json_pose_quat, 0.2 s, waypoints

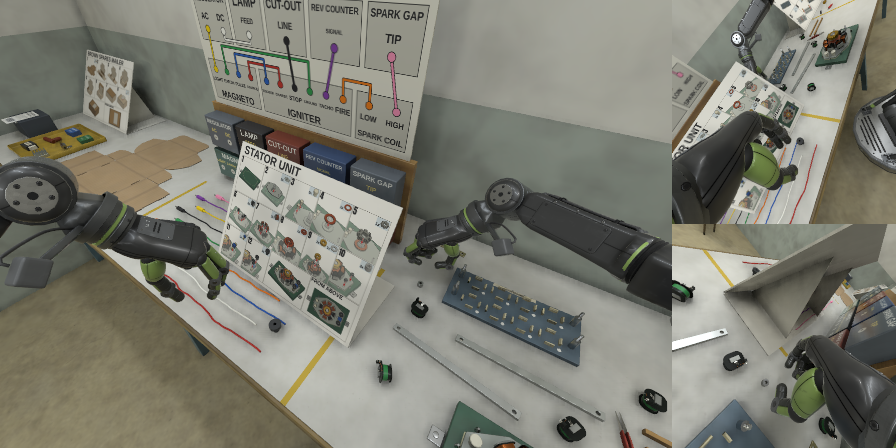R 565 -151 871, 0 0 -100, 14 99 1, 14, tips 17 27 106, 17 68 107, 6 44 74, -10 40 66, -21 39 60. L 360 251 1005, -1 1 -100, -36 93 1, 33, tips 15 -23 124, 24 -70 125, 6 -71 125, -10 -40 66, -22 -39 59. Base. Head 6 41. Camera 107 9 1384, 75 7 -66, 10 -100 0
{"right": {"position": [0.565, -0.151, 0.871], "rotation": [0.002, 0.071, 0.997, 0.002], "gripper": 0.014, "thumb": [0.017, 0.027, 0.106], "index": [0.017, 0.068, 0.107], "middle": [0.006, 0.044, 0.074], "ring": [-0.010, 0.040, 0.066], "little": [-0.021, 0.039, 0.060]}, "left": {"position": [0.360, 0.251, 1.005], "rotation": [0.003, 0.182, -0.983, -0.005], "gripper": 0.033, "thumb": [0.015, -0.023, 0.124], "index": [0.024, -0.070, 0.125], "middle": [0.006, -0.071, 0.125], "ring": [-0.010, -0.040, 0.066], "little": [-0.022, -0.039, 0.059]}, "base": [0.000, 0.000, 0.000], "head": [0.099, 0.719]}

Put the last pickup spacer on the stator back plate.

{"right": {"position": [0.565, -0.149, 0.845], "rotation": [0.005, 0.071, 0.997, 0.005], "thumb": [0.017, 0.027, 0.107], "index": [0.017, 0.068, 0.108], "middle": [0.006, 0.044, 0.075], "ring": [-0.010, 0.041, 0.066]}, "left": {"rotation": [0.002, 0.178, -0.984, -0.002], "thumb": [0.015, -0.022, 0.124], "ring": [-0.010, -0.040, 0.065], "little": [-0.021, -0.039, 0.058]}, "head": [0.101, 0.718]}
